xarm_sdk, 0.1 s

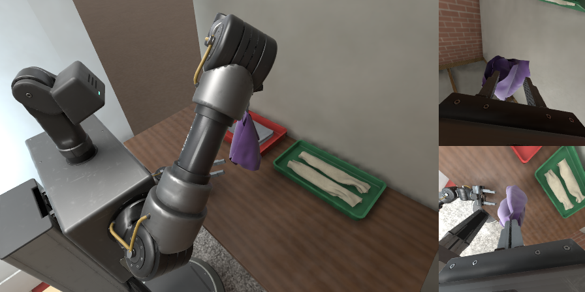R 531 -53 1296, 0 0 -100, 87 -49 0, 2. L 462 20 1002, 64 -69 34, 73 68 0, 52. Base. Camera 54 -508 1755, 45 58 -68, 73 -67 -9
right.set_servo_cartesian([530.6, -52.6, 1296.2, -180.0, 0.0, 60.4])
right.set_gripper_position(17)
left.set_servo_cartesian([462.3, 20.4, 1002.1, -0.3, 70.2, -47.5])
left.set_gripper_position(399)
base.move(0.0, 0.0, 0.0)

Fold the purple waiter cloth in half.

right.set_servo_cartesian([530.6, -52.6, 1296.7, -179.9, 0.0, 60.5])
right.set_gripper_position(2)
left.set_servo_cartesian([462.4, 20.4, 1002.5, -0.2, 70.2, -47.5])
base.move(0.1, 0.0, 0.0)
